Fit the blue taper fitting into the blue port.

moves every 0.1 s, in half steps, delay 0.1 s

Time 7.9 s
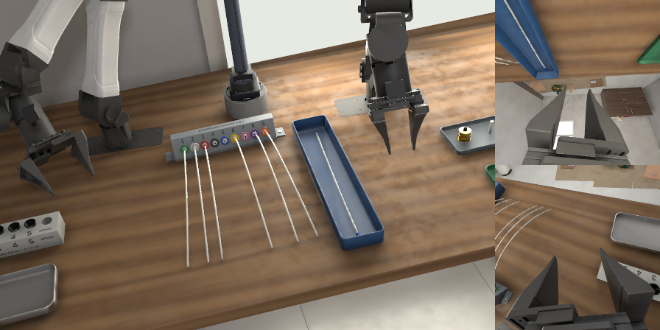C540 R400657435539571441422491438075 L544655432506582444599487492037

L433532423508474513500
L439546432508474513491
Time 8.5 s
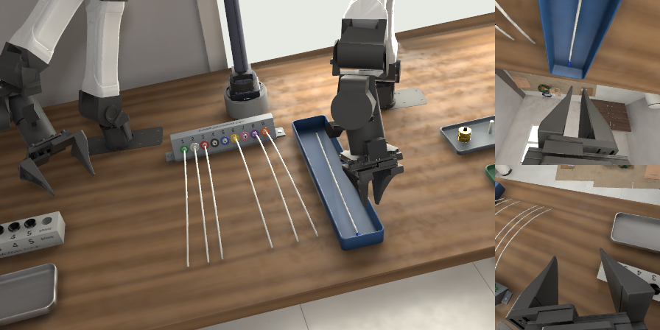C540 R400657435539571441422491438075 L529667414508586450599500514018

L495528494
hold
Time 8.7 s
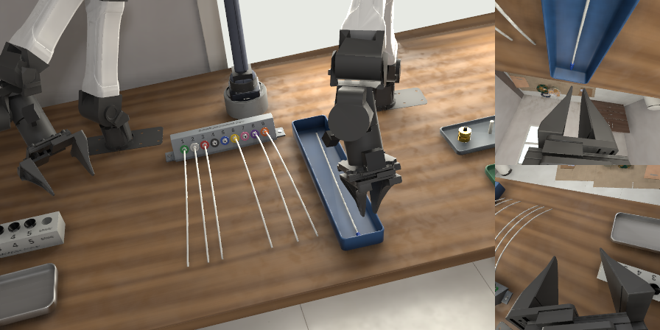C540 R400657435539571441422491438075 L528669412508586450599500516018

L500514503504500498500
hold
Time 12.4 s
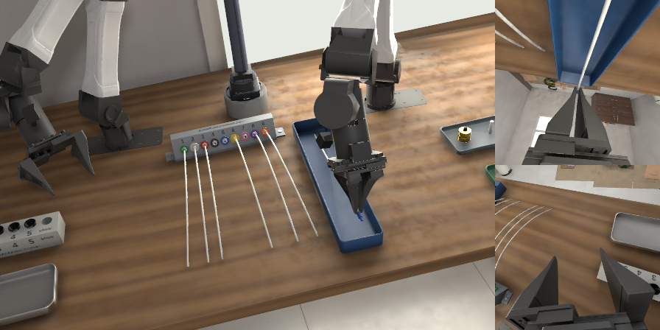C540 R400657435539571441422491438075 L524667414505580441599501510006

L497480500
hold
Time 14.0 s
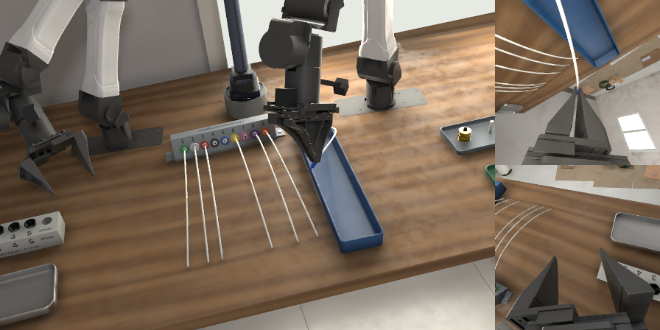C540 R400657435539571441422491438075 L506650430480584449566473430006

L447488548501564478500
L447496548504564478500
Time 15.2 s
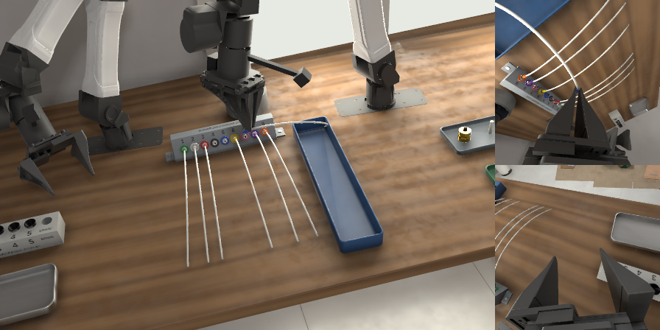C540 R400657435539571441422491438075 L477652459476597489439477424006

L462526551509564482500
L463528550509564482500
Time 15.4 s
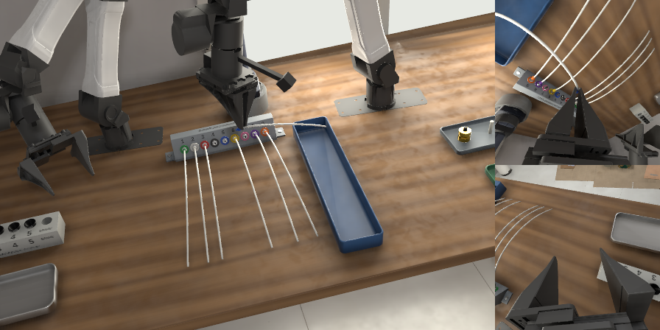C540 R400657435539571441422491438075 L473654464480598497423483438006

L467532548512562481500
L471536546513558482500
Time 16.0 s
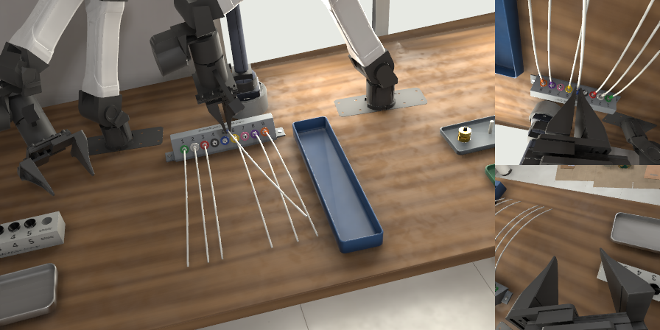C540 R400657435539571441422491438075 L466665475499599513401502483006

L494518511504506495500
hold
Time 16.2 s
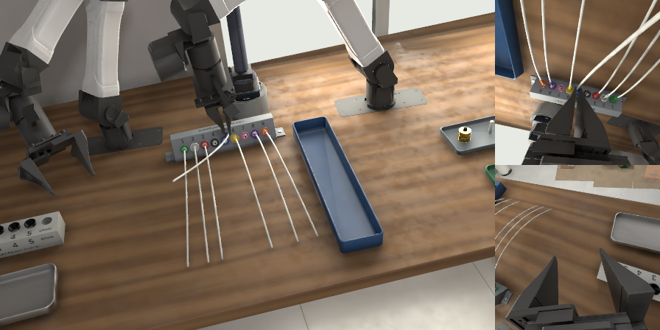C540 R400657435539571441422491438075 L465667477502599514401504486006

hold
hold
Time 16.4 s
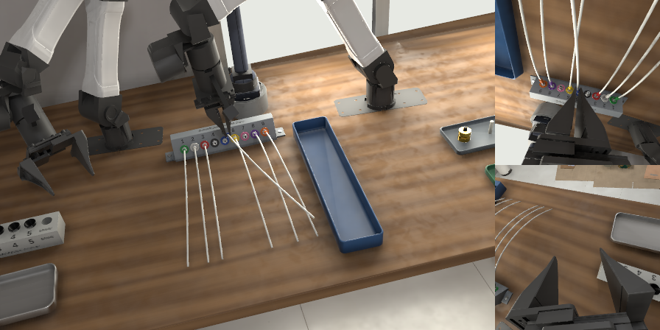C540 R400657435539571441422491438075 L465667477502599515401504486006

hold
hold
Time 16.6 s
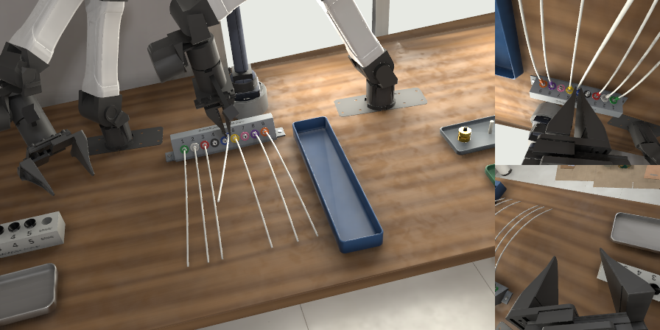C540 R400657435539571441422491438075 L465667477502599515401504486006

hold
hold
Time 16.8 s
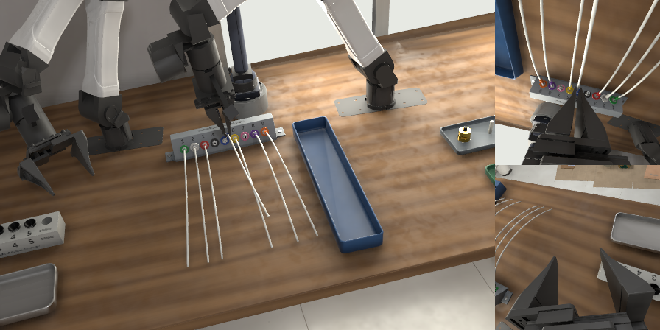C540 R400657435539571441422491438075 L465667477502599515401504486006

hold
hold
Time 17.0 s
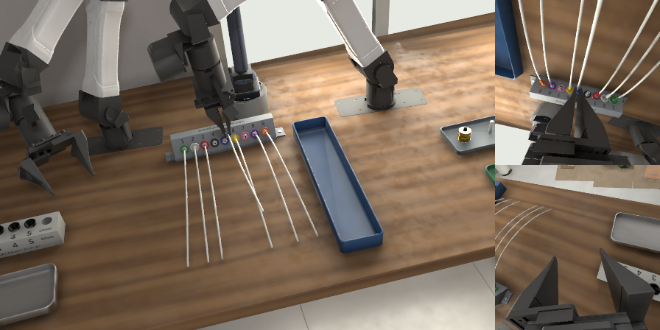C540 R400657435539571441422491438075 L465667477502599515401504486006

hold
hold
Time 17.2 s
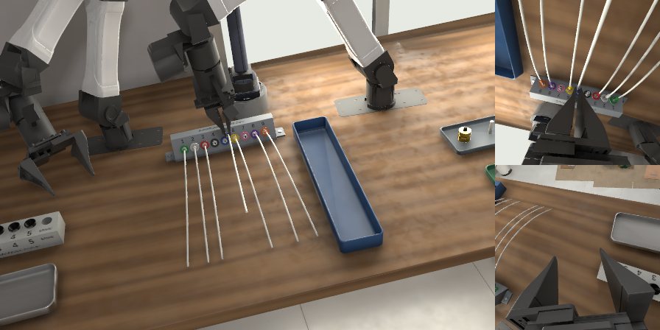C540 R400657435539571441422491438075 L465667477502599515401504486006

hold
hold
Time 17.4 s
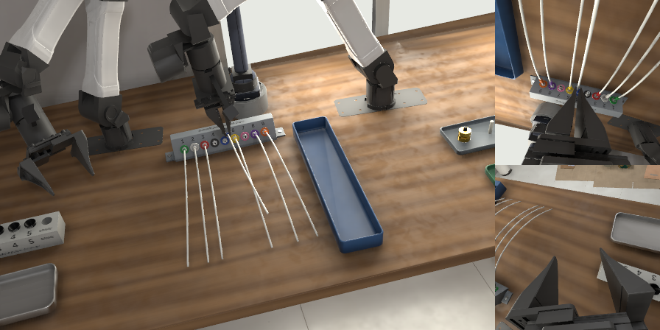C540 R400657435539571441422491438075 L465667477502599515401504486006

hold
hold
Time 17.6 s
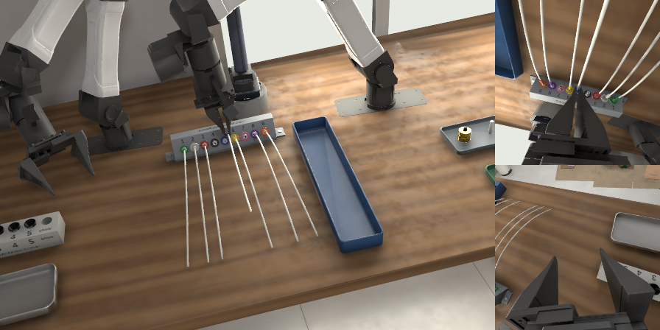C540 R400657435539571441422491438075 L465667477502599515401504486006

hold
hold
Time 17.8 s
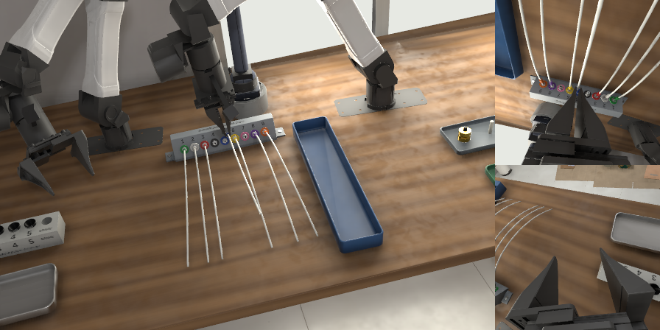C540 R400657435539571441422491438075 L465667477502599515401504486006

hold
hold
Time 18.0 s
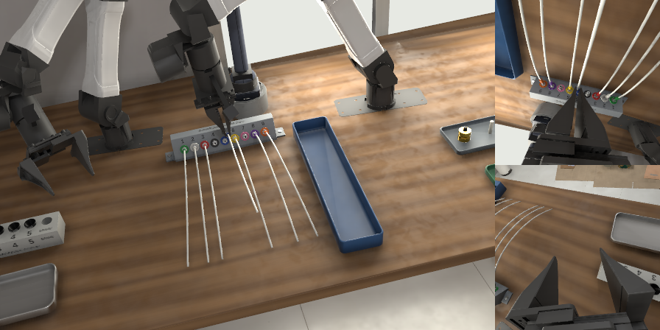C540 R400657435539571441422491438075 L465667477502599515401504486006

hold
hold
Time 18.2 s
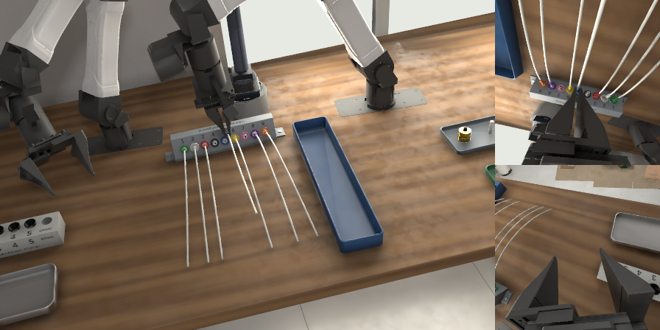C540 R400657435539571441422491438075 L465667477502599515401504486006

hold
hold
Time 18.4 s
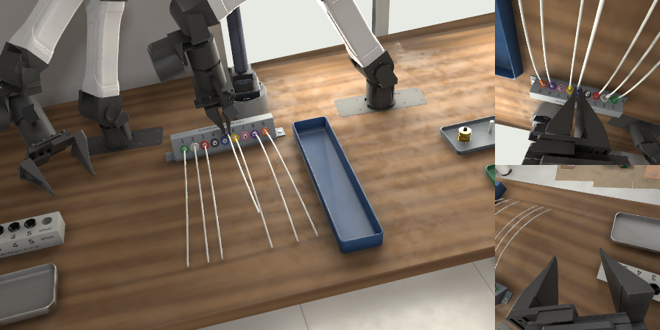C540 R400657435539571441422491438075 L465667477502599515401504486006

hold
L496504509498500506500
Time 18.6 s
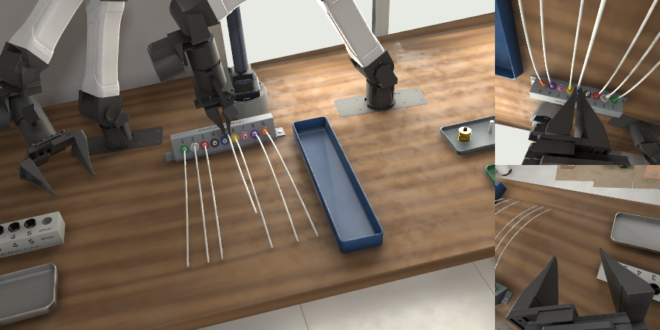C540 R400657435539571441422491438075 L465667477502599515401504486006

L495504514498500513500
L498510516496500515500
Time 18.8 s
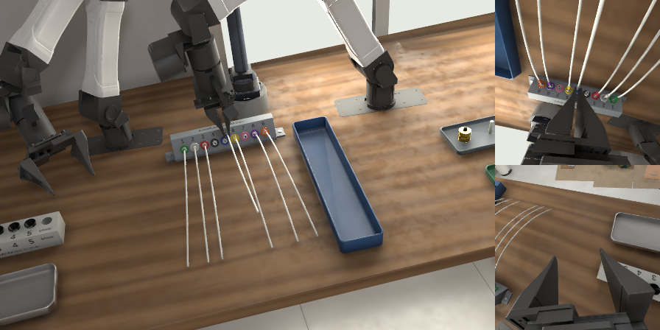C540 R400657435539571441422491438075 L465668477500599514401502486006

L498512513498500513500
L494512511500500507500
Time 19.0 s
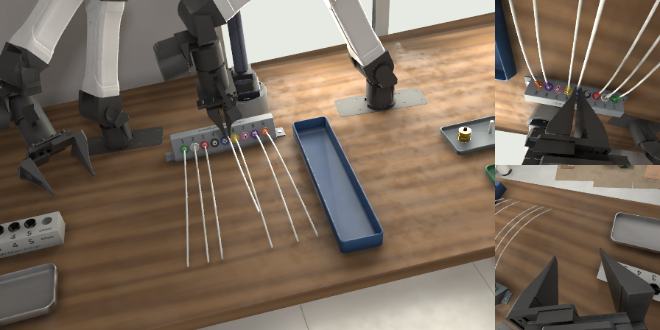C540 R400657435539571441422491438075 L465670479496599513401498486006

L493512510
L492510507502500501500
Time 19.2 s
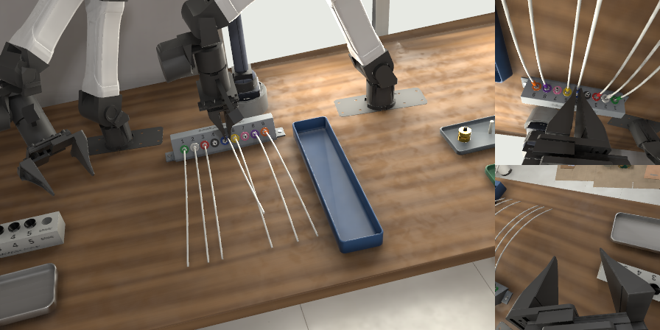C540 R400657435539571441422491438075 L464671479494599513401496486006

L497514508504500498500
L497516508
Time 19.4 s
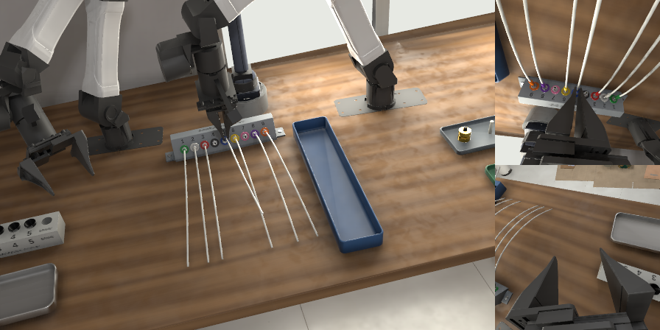C540 R400657435539571441422491438075 L463671479493599513401495486006

L497516508504500498500
hold
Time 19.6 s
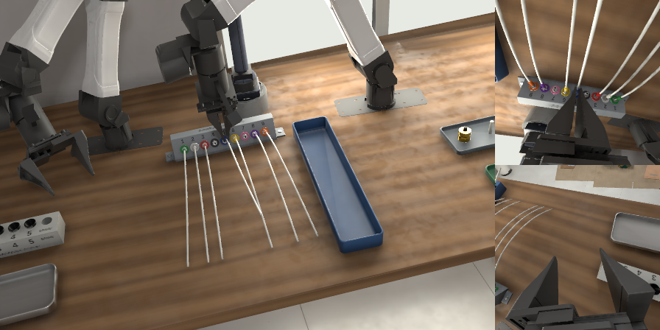C540 R400657435539571441422491438075 L463672480494599514401496486006

hold
hold
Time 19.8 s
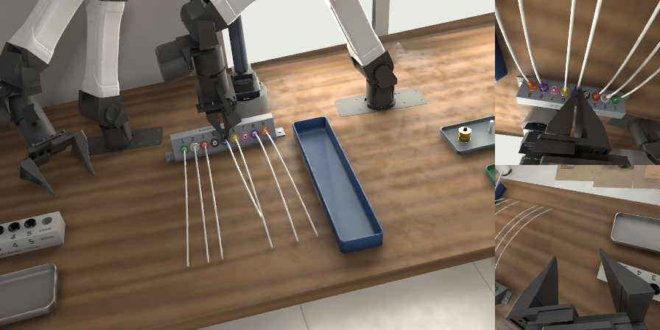C540 R400657435539571441422491438075 L463672480494599514401496486006

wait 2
L499510504
L498514506504500498500
L498516509507500498500
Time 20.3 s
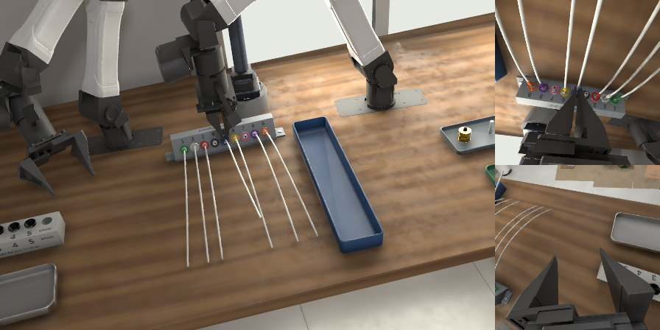C540 R400657435539571441422491438075 L463673480494599514401496486006

L498516509
L497512508504500498500
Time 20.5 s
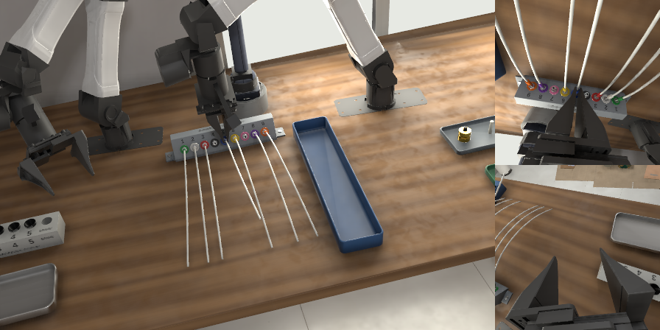C540 R400657435539571441422491438075 L463674481494599516401497486006

L498512506504500498500
hold
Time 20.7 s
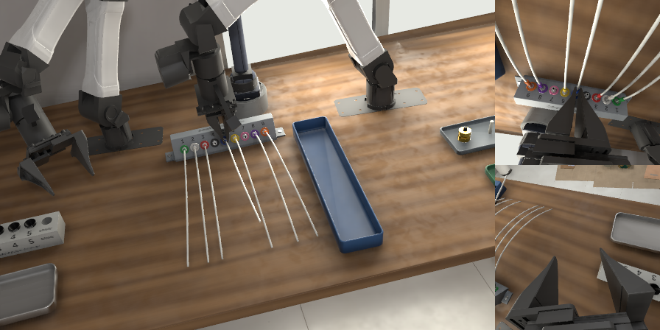C540 R400657435539571441422491438075 L463674481495599516401497486006

L498510509506500499500
L497512510
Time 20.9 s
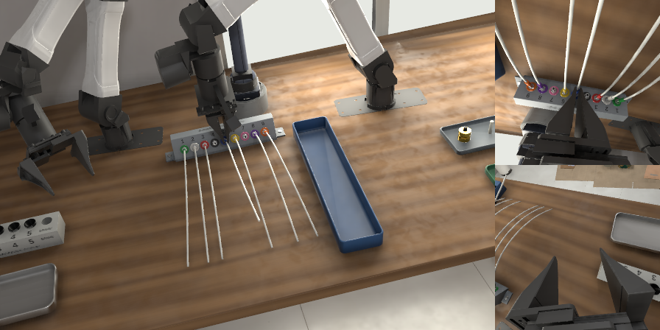C540 R400657435539571441422491438075 L463674481495599516401497486006

hold
L498514513508500499500
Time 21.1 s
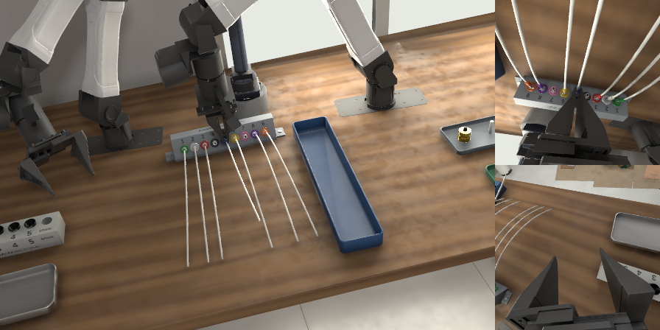C540 R400657435539571441422491438075 L463674481495599516401497486006

hold
L498516513
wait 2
L499522534515502496500
L501528556522504494500
L503530577532504491500
